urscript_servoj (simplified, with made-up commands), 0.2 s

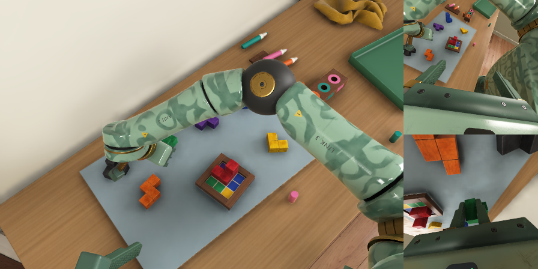R joints 113 16 -129 72 -115 98 -70, 592 -239 74, 2 -46 -89, 100 3 0, 24. L joints 85 29 -39 122 -105 104 -30, 358 21 346, -12 -73 -67, -99 7 11, 110. Torso joints 276. Base. Camera 266 57 848, 30 -42 -86, -83 -55 -2
right: servoj([1.9705, 0.2869, -2.2537, 1.2608, -2.0006, 1.7110, -1.2230])
right: rq_move(200)
left: servoj([1.4771, 0.5030, -0.6748, 2.1301, -1.8246, 1.8196, -0.5212])
left: rq_move(0)
set_torso([0.276])
set_base([0.000, 0.000, 0.0000])

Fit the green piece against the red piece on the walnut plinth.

right: servoj([2.0057, 0.4401, -2.1679, 1.4071, -1.9610, 1.6360, -1.1780])
right: rq_move(205)
left: servoj([1.4759, 0.5042, -0.6744, 2.1295, -1.8239, 1.8196, -0.5231])
set_base([0.000, 0.000, 0.0001])
